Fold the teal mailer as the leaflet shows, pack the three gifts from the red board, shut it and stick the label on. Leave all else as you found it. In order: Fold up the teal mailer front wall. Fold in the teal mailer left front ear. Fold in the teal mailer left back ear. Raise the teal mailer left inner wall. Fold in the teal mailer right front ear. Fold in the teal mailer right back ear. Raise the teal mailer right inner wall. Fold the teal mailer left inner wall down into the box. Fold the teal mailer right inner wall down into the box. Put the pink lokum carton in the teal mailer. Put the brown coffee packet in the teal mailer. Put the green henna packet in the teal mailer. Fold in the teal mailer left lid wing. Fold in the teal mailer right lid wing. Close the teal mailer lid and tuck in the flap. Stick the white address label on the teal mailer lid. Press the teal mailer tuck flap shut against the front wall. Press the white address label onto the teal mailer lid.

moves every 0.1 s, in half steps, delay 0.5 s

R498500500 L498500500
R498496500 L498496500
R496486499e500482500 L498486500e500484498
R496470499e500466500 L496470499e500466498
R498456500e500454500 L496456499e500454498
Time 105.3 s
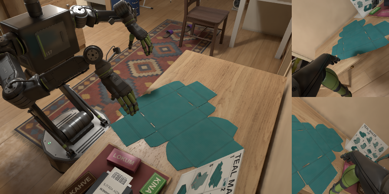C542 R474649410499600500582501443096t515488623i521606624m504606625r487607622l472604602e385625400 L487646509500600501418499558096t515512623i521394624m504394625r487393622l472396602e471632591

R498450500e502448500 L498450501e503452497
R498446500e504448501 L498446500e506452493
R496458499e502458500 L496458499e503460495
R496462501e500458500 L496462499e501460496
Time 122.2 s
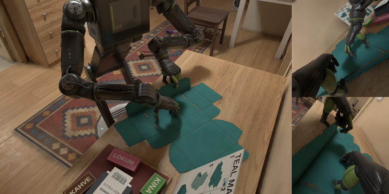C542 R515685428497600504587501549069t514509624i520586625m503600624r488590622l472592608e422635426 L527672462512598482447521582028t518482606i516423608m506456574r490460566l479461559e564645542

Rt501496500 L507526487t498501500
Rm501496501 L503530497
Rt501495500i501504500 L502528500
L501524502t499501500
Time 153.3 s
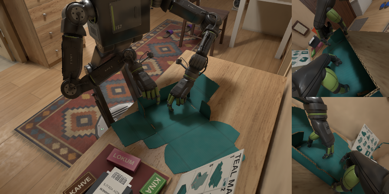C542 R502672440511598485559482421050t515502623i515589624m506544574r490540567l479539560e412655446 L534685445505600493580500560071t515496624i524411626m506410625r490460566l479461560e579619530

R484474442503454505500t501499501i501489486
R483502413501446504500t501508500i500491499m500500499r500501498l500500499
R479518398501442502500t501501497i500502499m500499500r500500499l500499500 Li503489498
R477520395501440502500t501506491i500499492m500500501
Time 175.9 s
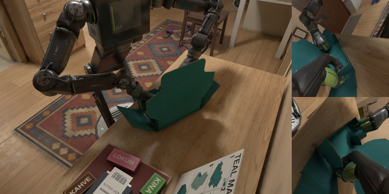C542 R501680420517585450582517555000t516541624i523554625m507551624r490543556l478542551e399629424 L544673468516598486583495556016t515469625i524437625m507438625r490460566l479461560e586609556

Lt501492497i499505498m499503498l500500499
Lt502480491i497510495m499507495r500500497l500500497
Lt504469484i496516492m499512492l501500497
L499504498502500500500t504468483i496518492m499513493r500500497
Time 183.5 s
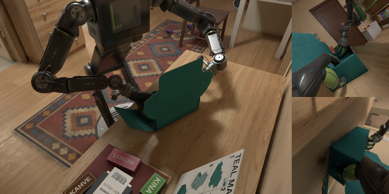C542 R501681421542546422579524556000t516541624i519554625m508551624r490543556l478542551e388640438 L546678456462588472574547548028t516471623i524429625m507429625r490459560l479461556e579626551

L488530507530500473500t501485496m500504499r500500505
L490518508527500476500t501484495i499504499m500503499r500500504
L490508506522500477500t502482495i500505499m500505499l500500499
L494502507518500480500t502481494i500505499
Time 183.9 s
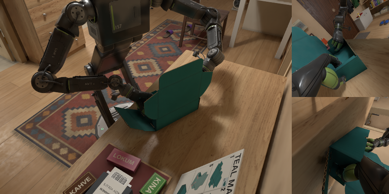C542 R501681421542547422579523556000t516541624i519554625m508551624r490543556l478542551e388640438 L545678455484598485582521553021t516470623i523435624m506435624r490459555l478460555e583618546

L498498510511500490500t503480494i500506499m500505499r500500502
L499498510t503480493i499507498m500506498r500500501
L500498506502500500500t503479492i499509497m500507497l501499499
Lt503478492i498510497m500509497
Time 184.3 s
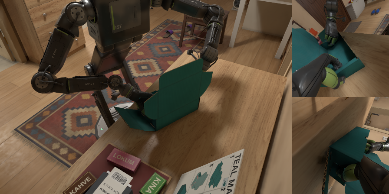C542 R501681421542547422579523556000t516541623i519554625m508551624r490543556l478542551e388640438 L545679455506600501583495555015t515469623i523440624m506439623r490458556l479460554e584612537

Lt503477491i498510497
Lt503476490i498510497m499508497r500501500l500500499
Lt503474489i499511496m499509496r500500499
Lt504473488i499512495m499510495
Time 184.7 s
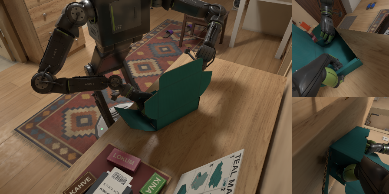C542 R501681421542547422579523556000t516541623i519554625m508551624r490543556l478542551e387640438 L546679457515599509583483554008t515465623i523441624m506441623r490458558l478460554e584609534

L499502504499500506500t504472487i498513495m499511495
L501502504492500515500t504471486i498514494r500500499l500499499
L503504505486498521500
L505506505483498525500
R495520497491502496500 L507508506485498525500t504469485m500511494
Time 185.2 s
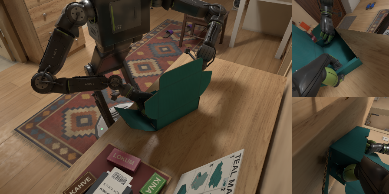C542 R501681421542547422579523556000t516541623i519554625m508551624r490543556l478542551e387640438 L546679457515598509583483553004t515463623i522444624m506444623r490457557l478459552e584609534

R495514495492502498500 L507510506485498525500e494526517
R497508495496500499500 L509516506488498522500i497511495m500509495
R499502496498500500500 L507528506494496515500
R499500496500500500500 L505536505t501481493i498506497m500505497r500501499
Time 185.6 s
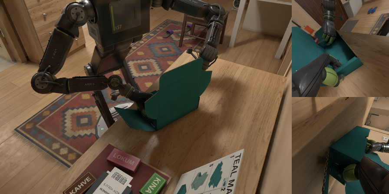C542 R501681421542547422579523556000t516541623i519554625m508551624r490543556l478542551e387640438 L546679457506600504584493554004t515464624i524445624m505445623r490456556l478458551e584611538

L503540505t500498500i500501500m500501500r500501500
L501542504t499501500i500498500m500498500r500500501
L499548504t499501499i501497500m500497500r500500501
L499550506m500497500
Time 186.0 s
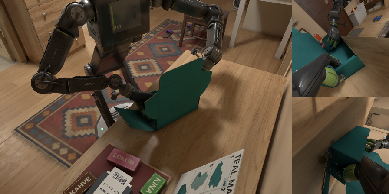C542 R500681421541548422579524556000t516541623i519554625m508551624r490543556l478542551e388640438 L546678457491599492584512552004t516465624i524446624m505446623r490455557l478458551e584615544

Li500499500m500499500r500500501
Lt499495499
Lt499493499
Lt499492499r500499503
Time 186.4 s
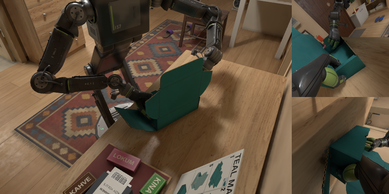C542 R500680421540548422579524556000t516541623i519554625m508551624r490543556l478542551e388639437 L545679456489599489584515553008t516469625i524446624m505446623r490456556l478458551e584616545

Lt498495500i499499502m501499503r500502511l501503507
L505542512t498497500i499500502m501500503r500503512l501503509
L507536512i500501501m501501501
L505536512t499498499i500505500m500505500
